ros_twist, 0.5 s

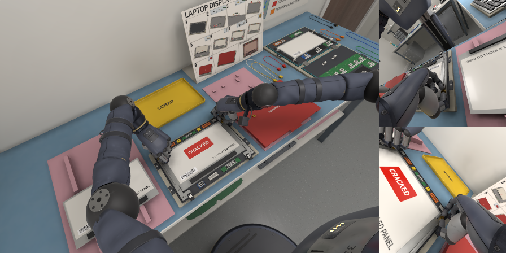R 545 -162 2, 6 2 -100, 92 39 6, 1, tips 17 35 107, 18 58 108, 6 44 74, -10 40 66, -21 39 59. L 551 117 2, -6 -2 -100, 94 33 -6, 0, tips 17 -35 107, 19 -57 108, 7 -44 74, -10 -41 66, -21 -39 59. Base. Camera 216 185 634, 50 -30 -82, -57 -82 -5

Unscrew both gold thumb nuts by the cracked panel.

right_twist: {linear: {x: -0.001, y: 0.003, z: -0.002}, angular: {x: 0.00, y: 0.01, z: 1.02}}
right_gripper: {position: 0.000}
right_thumb: {thumb_x: 0.002, thumb_y: 0.018, thumb_z: -0.012}
right_index: {index_x: 0.005, index_y: -0.016, index_z: -0.012}
right_middle: {middle_x: 0.000, middle_y: 0.000, middle_z: -0.005}
right_ring: {ring_x: 0.000, ring_y: 0.000, ring_z: -0.005}
right_little: {little_x: 0.002, little_y: 0.000, little_z: -0.005}
left_twist: {linear: {x: 0.003, y: -0.001, z: 0.000}, angular: {x: 0.00, y: -0.01, z: 1.02}}
left_gripper: {position: 0.000}
left_thumb: {thumb_x: 0.004, thumb_y: -0.020, thumb_z: -0.012}
left_index: {index_x: 0.003, index_y: 0.019, index_z: -0.012}
left_middle: {middle_x: 0.000, middle_y: 0.000, middle_z: -0.009}
left_ring: {ring_x: 0.000, ring_y: 0.000, ring_z: -0.008}
left_little: {little_x: -0.001, little_y: 0.000, little_z: -0.006}
cmd_vel: {linear: {x: 0.000, y: 0.000}, angular: {z: 0.000}}
